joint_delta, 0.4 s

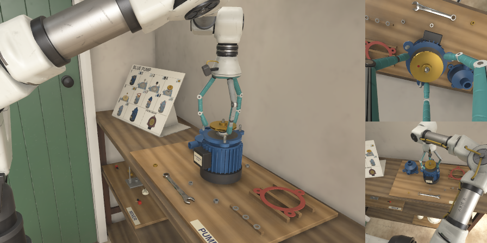R joints 122 22 -113 91 116 -79 -16, 627 -53 182, 0 0 -100, 22 98 0, 91, tips 0 -51 199, 44 28 199, -45 28 200. Torso joints 302. Camera 176 -742 460, 40 86 -31, 91 -42 1

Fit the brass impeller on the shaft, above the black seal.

R503499504497503494499501t500498500i501498500m501499500
